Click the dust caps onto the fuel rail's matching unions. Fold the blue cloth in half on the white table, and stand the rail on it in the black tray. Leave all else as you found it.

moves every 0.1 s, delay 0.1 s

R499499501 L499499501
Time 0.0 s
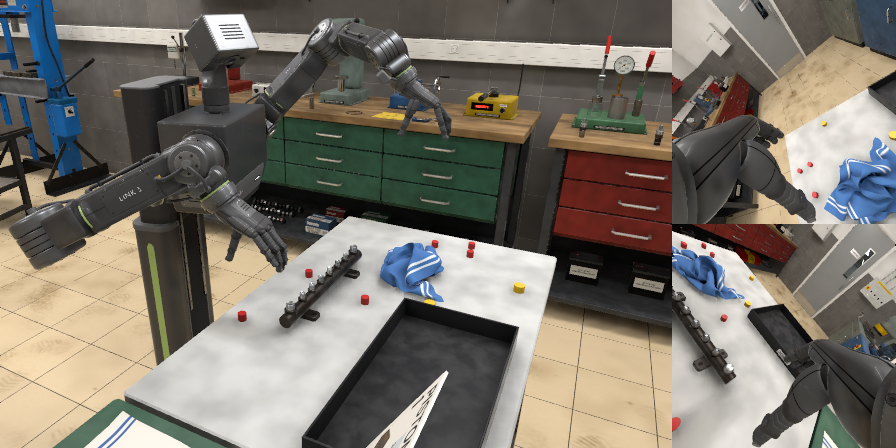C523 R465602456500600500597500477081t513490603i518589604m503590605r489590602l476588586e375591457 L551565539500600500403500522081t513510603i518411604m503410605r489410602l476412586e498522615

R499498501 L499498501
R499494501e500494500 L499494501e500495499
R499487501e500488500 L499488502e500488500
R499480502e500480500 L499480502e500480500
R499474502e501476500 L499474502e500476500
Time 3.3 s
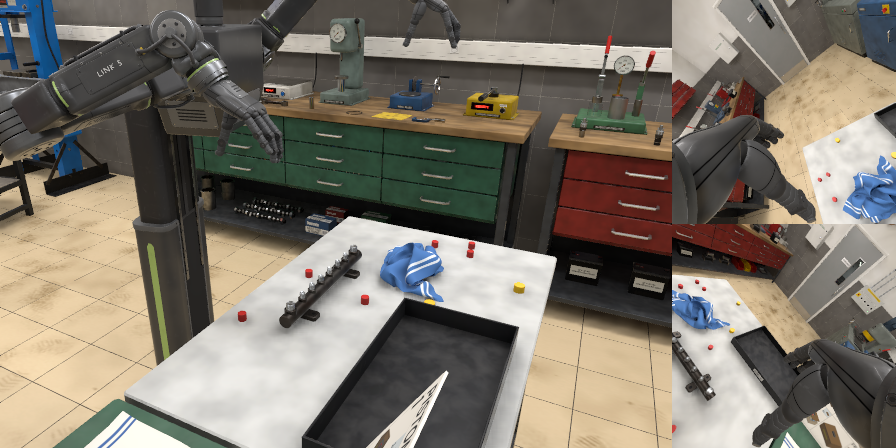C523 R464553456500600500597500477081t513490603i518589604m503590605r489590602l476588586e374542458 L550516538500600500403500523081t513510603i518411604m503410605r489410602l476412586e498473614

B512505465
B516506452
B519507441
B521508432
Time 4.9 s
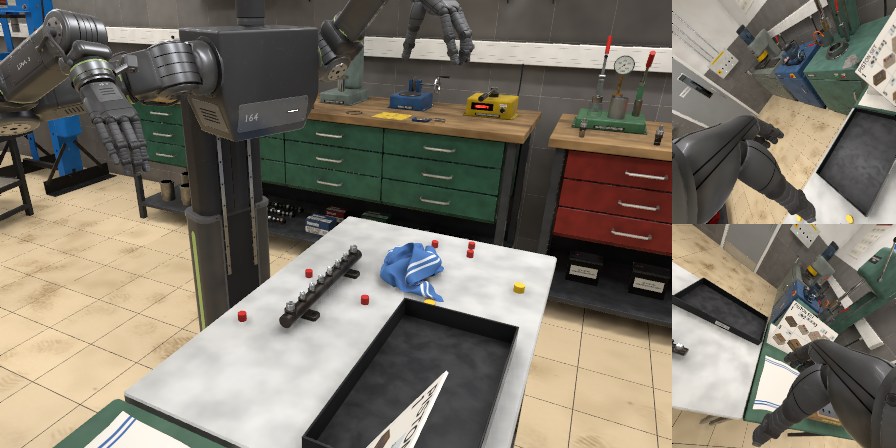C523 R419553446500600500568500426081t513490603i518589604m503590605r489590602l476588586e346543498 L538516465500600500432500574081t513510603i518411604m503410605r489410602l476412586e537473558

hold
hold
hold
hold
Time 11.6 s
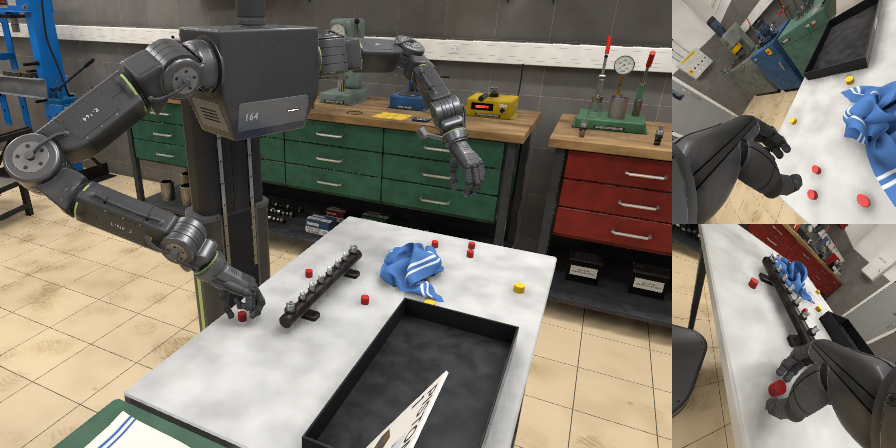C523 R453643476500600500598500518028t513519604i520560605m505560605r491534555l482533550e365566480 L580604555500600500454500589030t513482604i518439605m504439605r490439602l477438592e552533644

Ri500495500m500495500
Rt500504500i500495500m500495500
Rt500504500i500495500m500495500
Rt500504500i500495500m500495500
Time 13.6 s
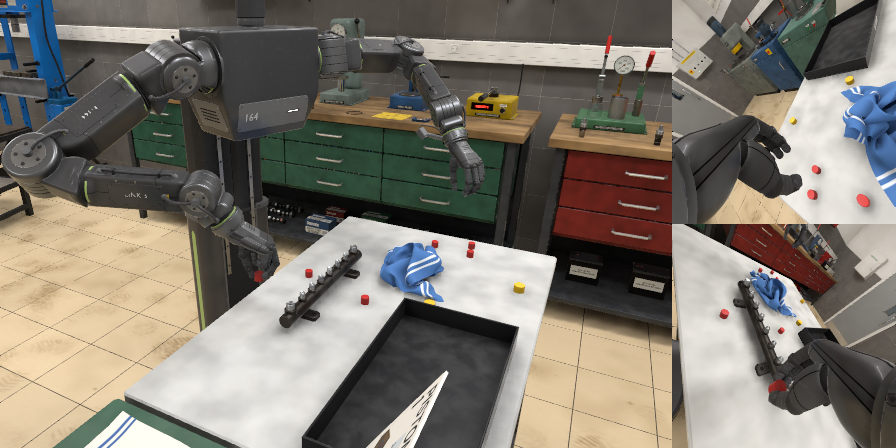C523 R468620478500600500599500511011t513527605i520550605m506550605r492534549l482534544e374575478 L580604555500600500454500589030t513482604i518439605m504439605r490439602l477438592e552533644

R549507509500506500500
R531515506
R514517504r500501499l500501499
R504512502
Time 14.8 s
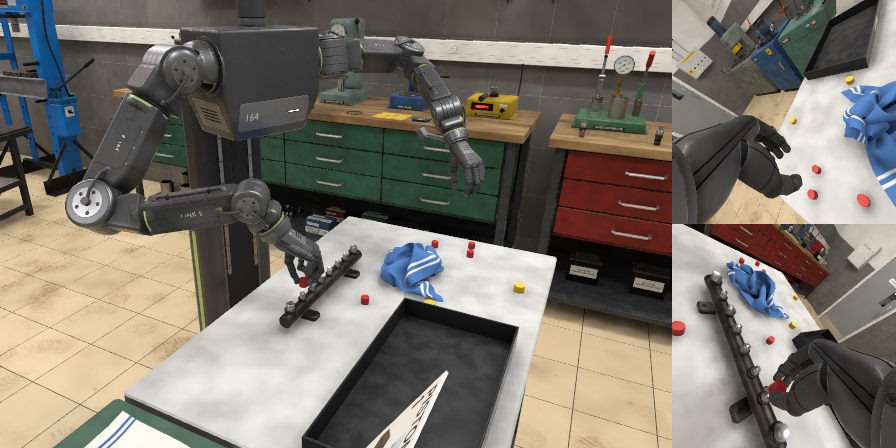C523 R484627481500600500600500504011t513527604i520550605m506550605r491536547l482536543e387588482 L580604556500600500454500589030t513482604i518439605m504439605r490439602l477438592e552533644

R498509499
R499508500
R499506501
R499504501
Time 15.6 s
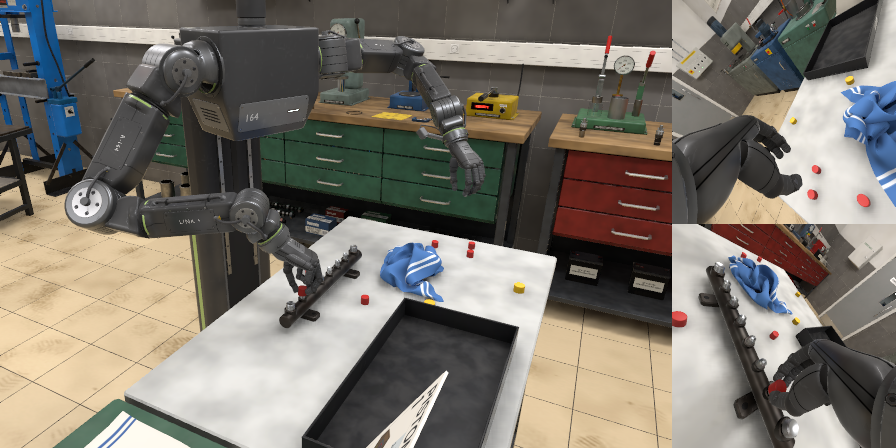C523 R484631480500600500600500504011t513527604i520550605m506550605r491536547l482536543e387588483 L580604556500600500454500589030t513482604i518439605m504439605r490439602l477438592e552533644

R499506500t501517495i499491497m499492497r500500501
R499509500t502520493i498489496m499490496
R498509500
R498508500t502520492r500501500
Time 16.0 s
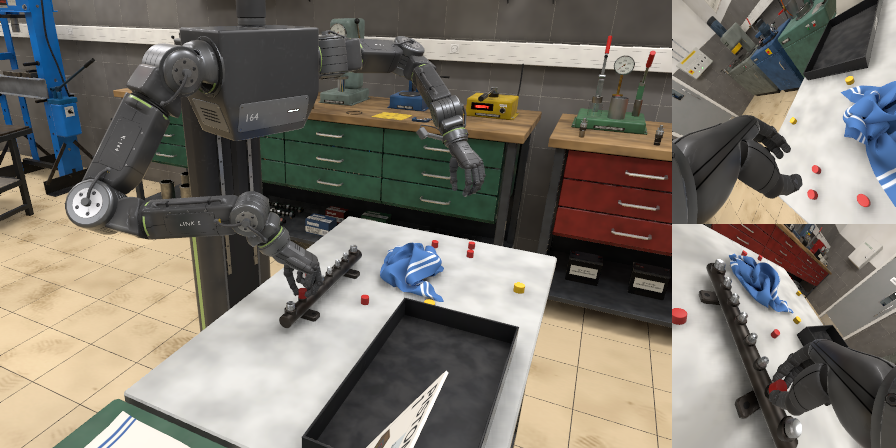C523 R484633480500600500600500504009t513528604i520549605m504549605r491536547l482536543e387589483 L580604556500600500454500589030t513482604i518439605m504439605r490439602l477438592e552533644

hold
hold
hold
R499502500t501515495i499492497m501493498
R499499500t501512496i499494498m501495498r500500499
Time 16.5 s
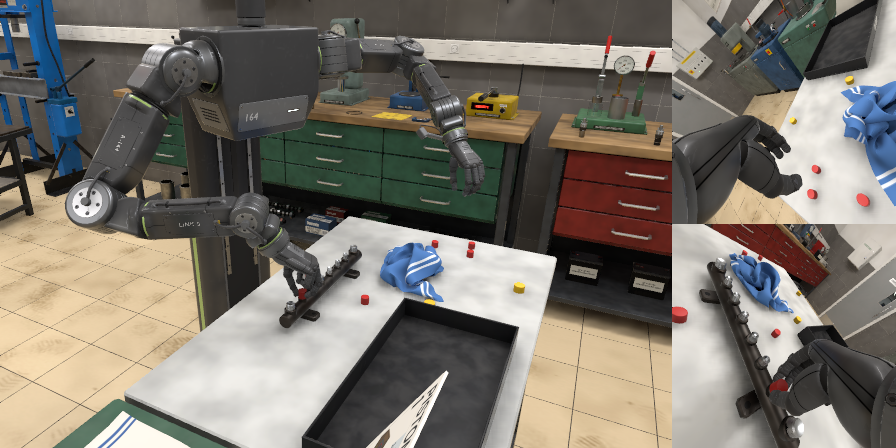C523 R484633480500600500600500504009t513528604i520549605m504549605r491536547l482536543e387589483 L580604556500600500454500589030t513482604i518439605m504439605r490439602l477438592e552533644

R499497500t500509497i499495498m501496498
R499495500t500508498i499496499m500496499
Rt500507498m500497499
Rt500506499i499496499r500500501l500499501
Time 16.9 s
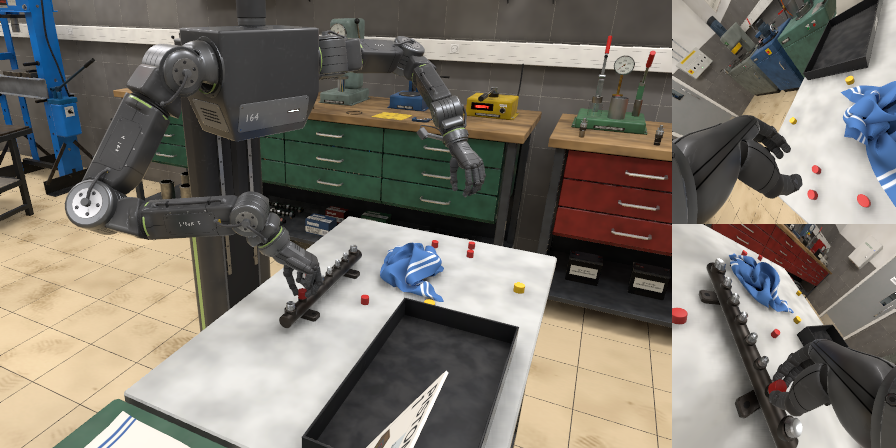C523 R484632480500600500600500504011t513527604i520550606m505550606r491536547l482535543e387588483 L580604555500600500454500589030t513482604i518439605m504439605r490439602l477438592e552533644

Ri499496499
R499497500t499506499i499497499r500499502
Rm500497499l501500501
Rt500504499i500497499m500498499
R499496501t500501500i500499500m500499500r500501500l500500501
R499493501t500499500i500501500m500501500r500501499l499500499
R499489500t500499500
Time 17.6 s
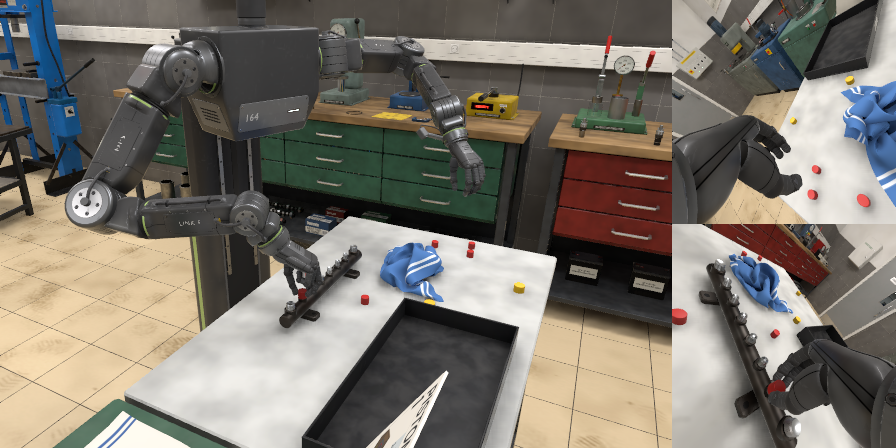C523 R484632480500600500600500504013t513525605i520551606m505551606r491536549l482535544e387588483 L580604555500600500454500589030t513482604i518439605m504439605r490439602l477438592e552533644

R500485501t500499499i500502499m500502499l500500499
R506475503t500498500i500503500m500503500
R514467507t500493500i500509500m500508500r500498503l500500502
R530472512i500509500m500508500r500499503l501499504
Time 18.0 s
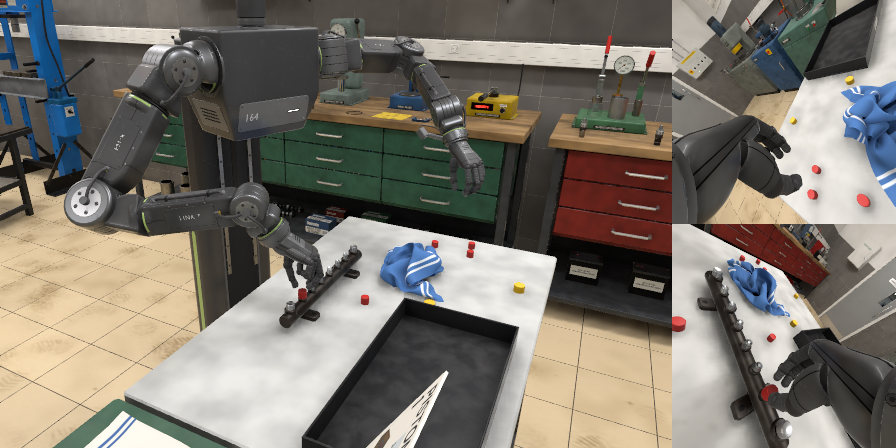C523 R486623481500600500600500504019t513523605i520554606m505555606r492536548l481535544e389588481 L580604555500600500454500589030t513482604i518439605m504439605r490439602l477438592e552533644

R544485518i500506500r500497504l501499503e550517499
R554495522r500498503l501498503e559512493
R556500523r500498503l501499503e559507491
R552509521r500500502e554507499
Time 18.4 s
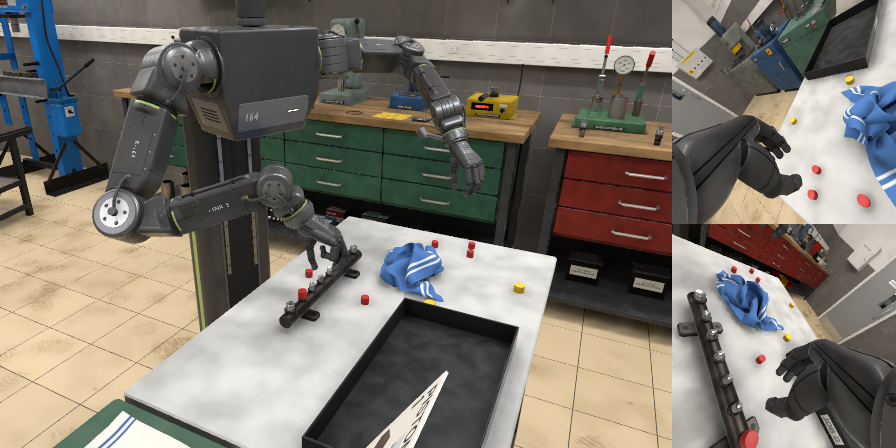C523 R501620486499600500600501504030t513518605i520561606m505561606r492533552l482533547e408593478 L580604555500600500454500589030t513482604i518439605m504439605r490439602l477438592e552533644

R546518519e545509510
R531526513r500501501l500500501
R516528508
R504521503r500501501
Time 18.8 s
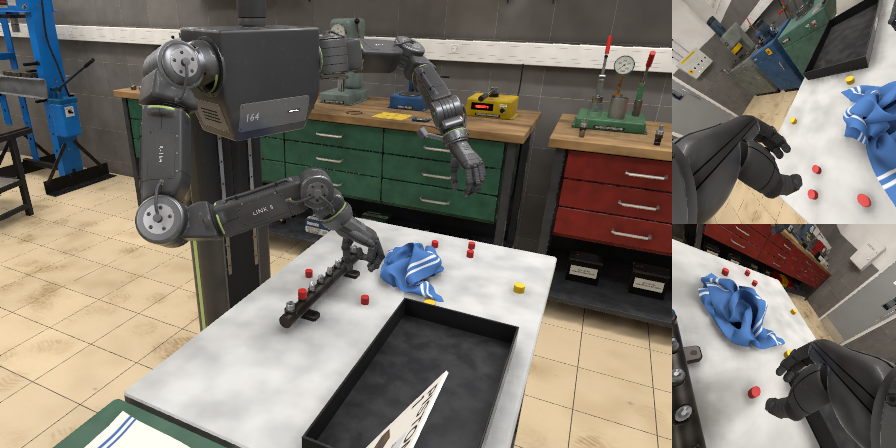C523 R516626492499600500600501504030t513518605i520561606m505561606r492533554l482533549e420595481 L580604556500600500454500589030t513482604i518439605m504439605r490439602l477438592e552533644

hold
Rr500500501
hold
R499500500
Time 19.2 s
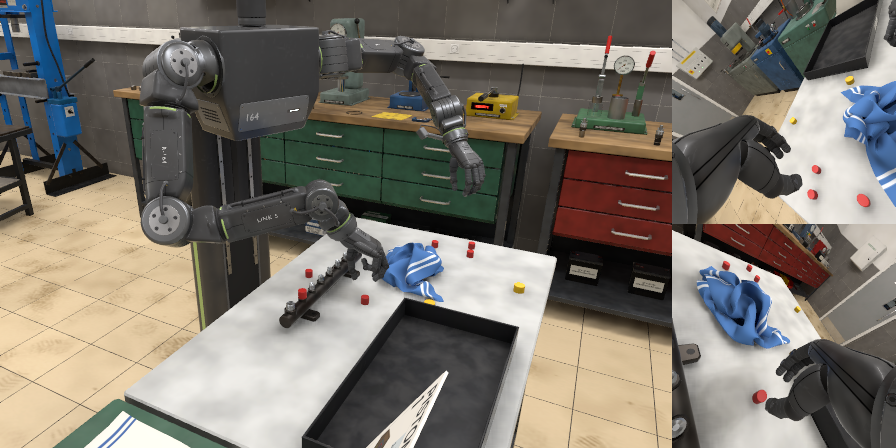C523 R517630492500600500600500504030t513518605i520561606m505561606r492534555l482533550e420596482 L580604556500600500454500589030t513482604i518439605m504439605r490439602l477438592e552533644

R499502500
R499513500
R499525500
R499532500
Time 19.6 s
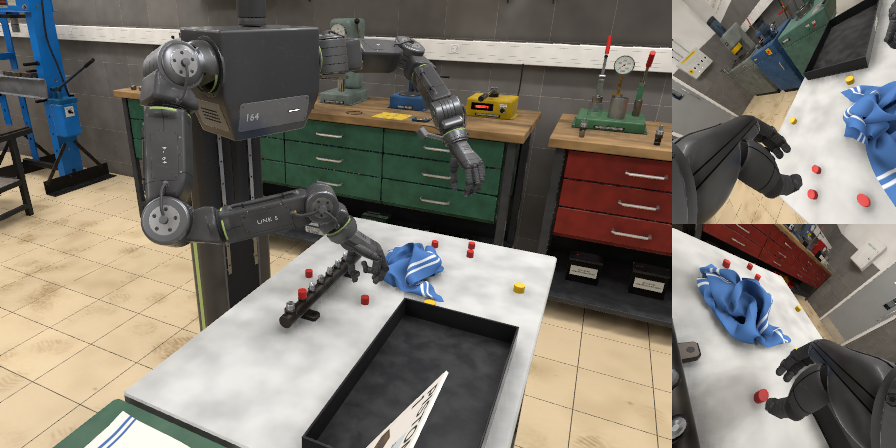C523 R517634492499600500600501504030t513518605i520561606m505561606r492534556l482533550e420596483 L580604556500600500454500589030t513482604i518439605m504439605r490439602l477438592e552533644

R499532499
R499522500
R499511500
hold
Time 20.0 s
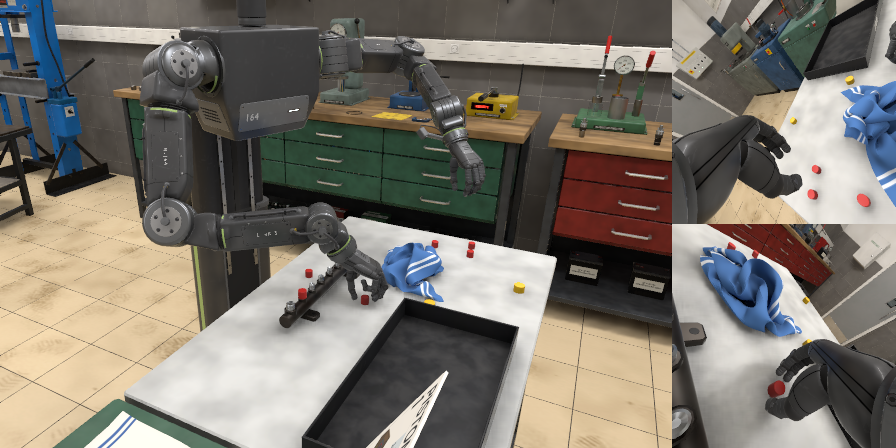C523 R517643492500600500600500504030t513518605i520561606m505561606r492534556l482533550e419598485 L580604556500600500454500589030t513482604i518439605m504439605r490439602l477438592e552533644

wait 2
Rt500507500i500494500m500494500
hold
Ri500494500m500494500
Rt500506500i500493500m500494500
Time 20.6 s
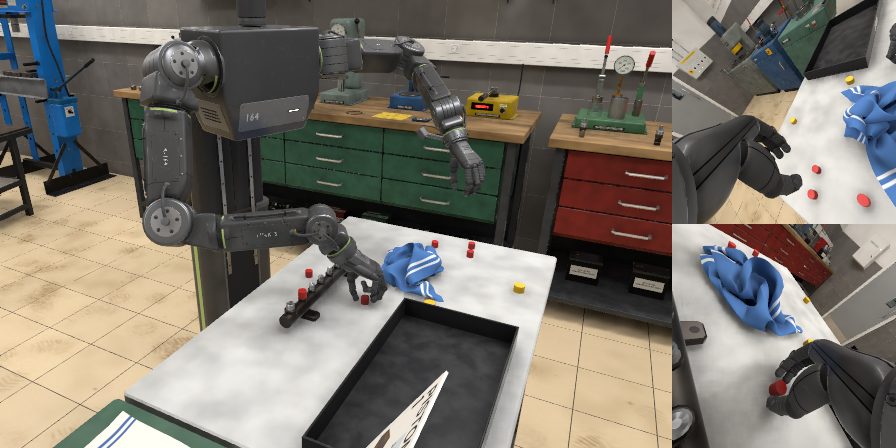C523 R517643492500600500600500504020t513523605i520556606m505556606r492534556l482533550e419598485 L580604556500600500454500589030t513482604i518439605m504439605r490439602l477438592e552533644

Rt500506500i500494500m500494500
Rt500506500i500493500m500494500
Rt500502499i500496499m500498499
Rt500507498i499497499m500496498r500500499
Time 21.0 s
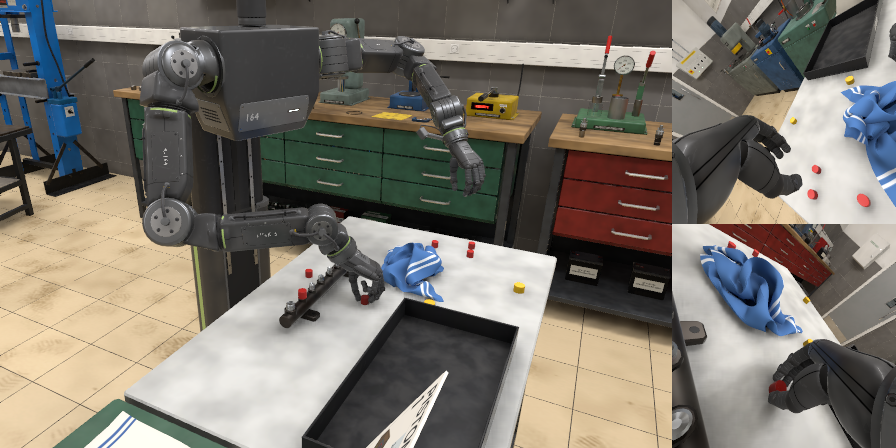C523 R517643492500600500600500504012t513526606i521550606m505552607r492534556l482533550e419598485 L580604556500600500454500589030t513482604i518439605m504439605r490439602l477438592e552533644

Rt501512496i498496498m500495497r500500497l500500498
Rt501511497i499497499l501500498
R499492500t500509497m500496498
R499480500t500508498r500500498l501500498
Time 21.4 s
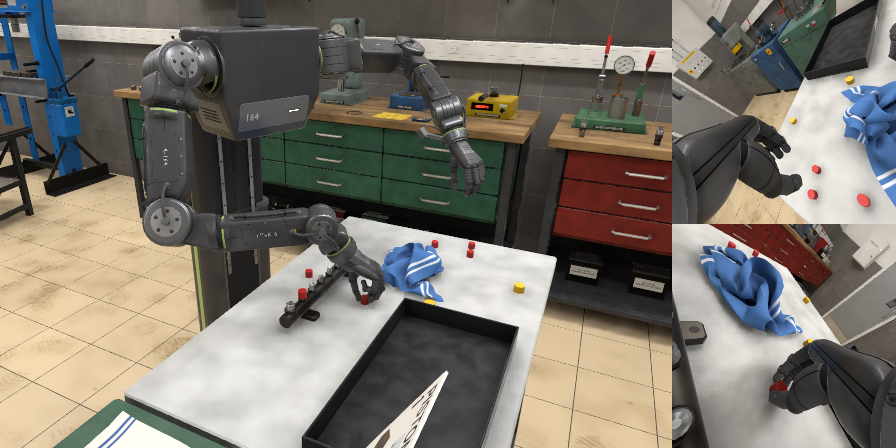C523 R517643492500600500600500504010t513527605i520549606m506552606r492534553l482533548e419597485 L580604556500600500454500589030t513482604i518439605m504439605r490439602l477438592e552533644

R499464500r500500498
R498452500m499495498r500500498l500500498
R490449499r500501498
R477454497t501510497l500501499
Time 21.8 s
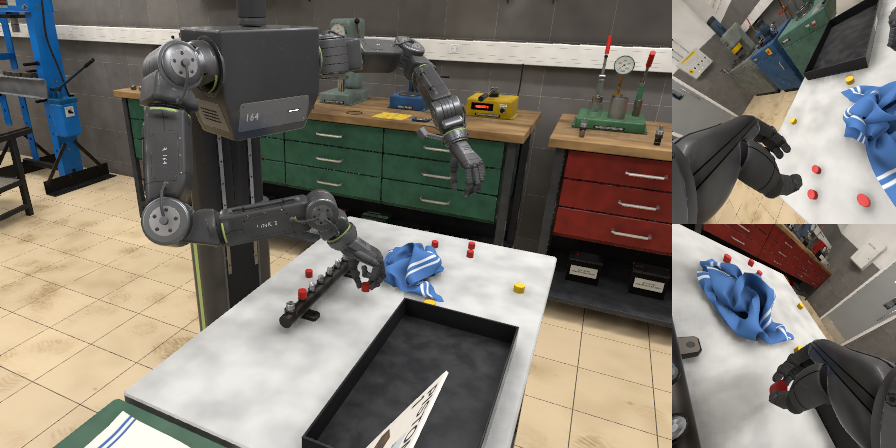C523 R517630492500600500600500504010t513527605i520549606m505552606r492533551l483533546e420596482 L580604556500600500454500589030t513482604i518439605m504439605r490439602l477438592e552533644

R462467495i499496499m500494498r500501498l500501499e470484475
R449482494l500501498e455480475
R443494494i499496498r500501498
R443502494
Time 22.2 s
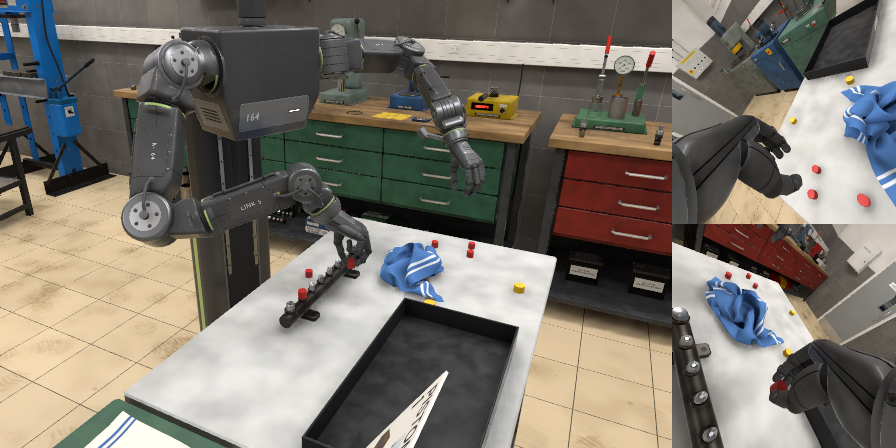C523 R504620491500600500600500504010t513528605i520549606m505552606r492534549l482534544e406590475 L580604556500600500454500589030t513482604i518439605m504439605r490439602l477438592e552533644

R453510495
R469517497
R484518499r499501499l500501499
R494512500t500507498i499498500m500495498
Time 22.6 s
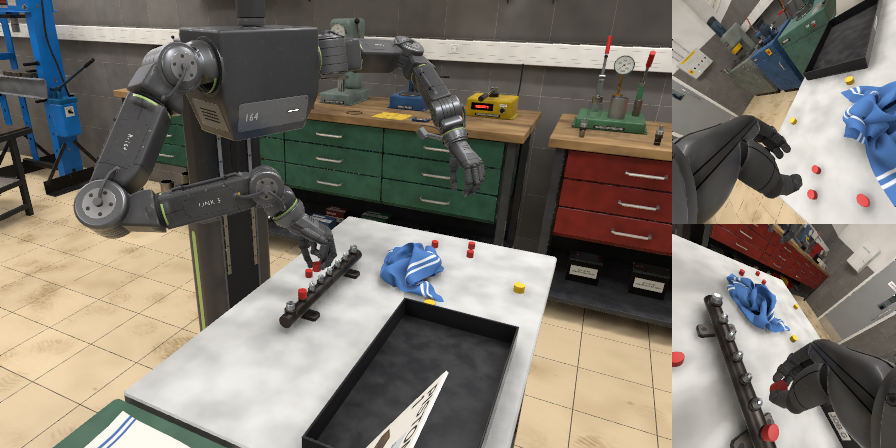C523 R489624490500600500600500504010t513528605i520549605m505552606r492535548l482534543e392585475 L580604556500600500454500589030t513482604i518439605m504439605r490439602l477438592e552533644

Rr499500500l500501500
Rr500500501l500500501
hold
hold
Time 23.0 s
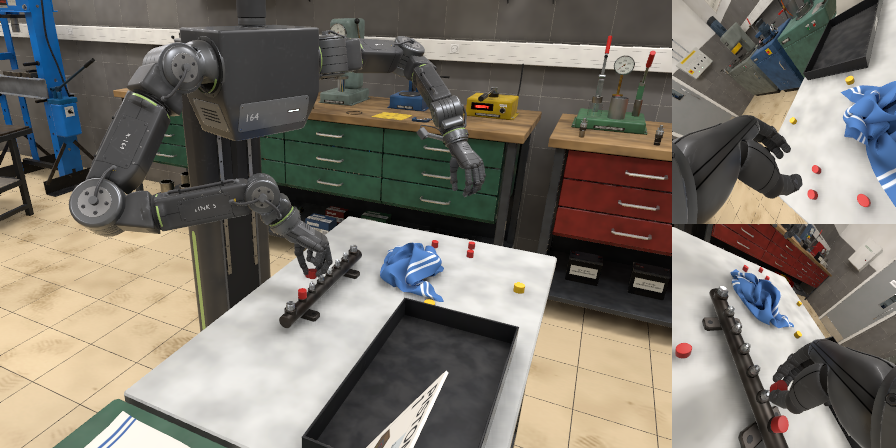C523 R489625490500600500600500504010t513528605i520549606m505552606r491536548l482535544e392585475 L580604556500600500454500589030t513482604i518439605m504439605r490439602l477438592e552533644

R499504500
R499508500
R499511500
R498510500
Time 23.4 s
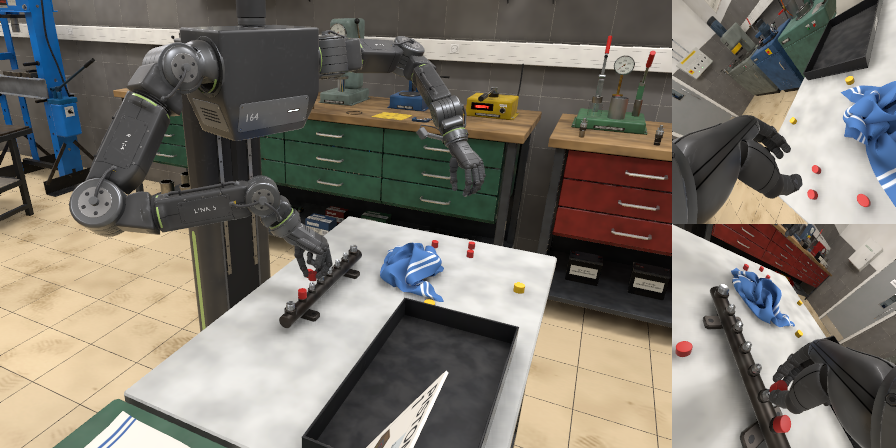C523 R489628489500600500600500504010t513528605i520549606m505552606r491536548l482535544e392586476 L580604555500600500454500589030t513482604i518439605m504439605r490439602l477438592e552533644

R498509500
R498507500
R499505500
hold
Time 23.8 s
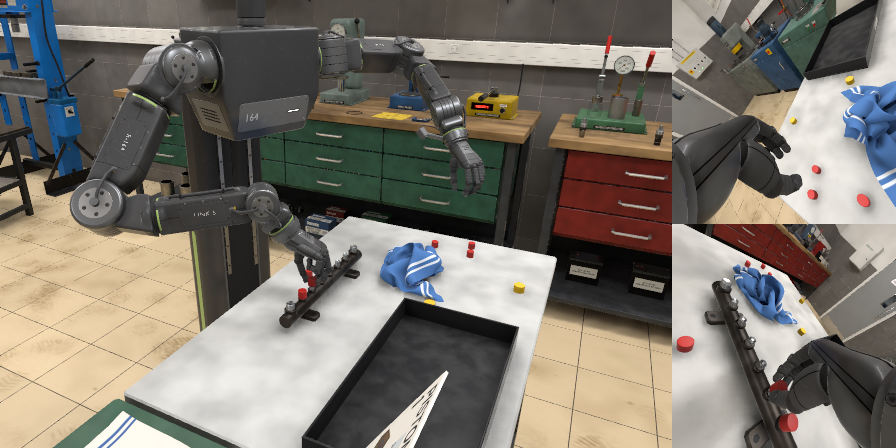C523 R488630489500600500600500504010t513528605i520549606m505552606r491536548l482535544e391586476 L580604556500600500454500589030t513482604i518439605m504439605r490439602l477438592e552533644

hold
hold
R499503500t500509497i500496498m500494497r500499501l501500501
R499507500t500513495i499494497m499492496
